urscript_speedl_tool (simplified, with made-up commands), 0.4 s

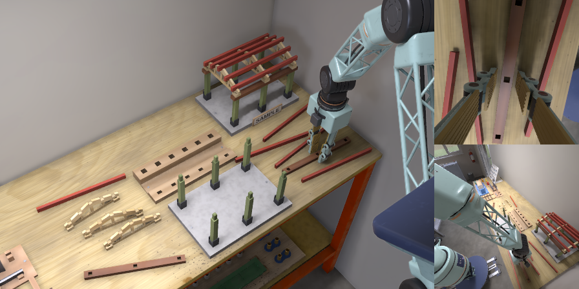R 388 1370 1186, 0 100 0, 54 0 -84, 38. Base. Camera 1379, 2 75 66, 100 -3 0

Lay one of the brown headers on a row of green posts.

speedl(in_tool([0.000, 0.000, 0.000, 0.00, 0.00, 0.00]), a=5)
rq_move(255)
set_base([0.000, 0.000, 0.000])
